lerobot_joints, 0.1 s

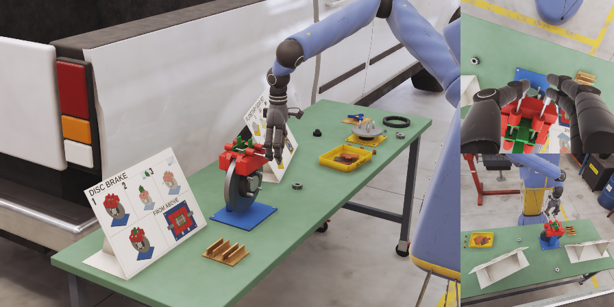R joints 126 21 -117 108 -68 28 70, 702 -30 273, -1 0 -100, -25 97 0, 29, tips 0 -25 176, 15 26 178, -15 27 179. Torso joints 645. Base. Camera -343 1772 1125, 52 -76 -38, -82 -57 0
{"j1.pos": 125.5, "j2.pos": 20.6, "j3.pos": -116.9, "j4.pos": 107.7, "j5.pos": -67.8, "j6.pos": 28.2, "j7.pos": 70.1, "grip.pos": 19, "thumb_x.pos": 0.0, "thumb_y.pos": -25.0, "thumb_z.pos": 176.0, "index_x.pos": 15.2, "index_y.pos": 25.9, "index_z.pos": 177.9, "middle_x.pos": -15.2, "middle_y.pos": 27.4, "middle_z.pos": 178.7, "t1.pos": 645.2, "forward.pos": 0.0, "left.pos": 0.0, "turn_left.pos": 0.0}

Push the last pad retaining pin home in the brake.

{"j1.pos": 125.0, "j2.pos": 19.3, "j3.pos": -118.1, "j4.pos": 103.8, "j5.pos": -67.8, "j6.pos": 28.4, "j7.pos": 66.5, "grip.pos": 20, "thumb_x.pos": 0.0, "thumb_y.pos": -27.3, "thumb_z.pos": 176.7, "index_x.pos": 15.2, "index_y.pos": 26.4, "index_z.pos": 177.9, "middle_x.pos": -15.2, "middle_y.pos": 24.5, "middle_z.pos": 178.2, "t1.pos": 645.9, "forward.pos": 0.0, "left.pos": 0.0, "turn_left.pos": 0.0}
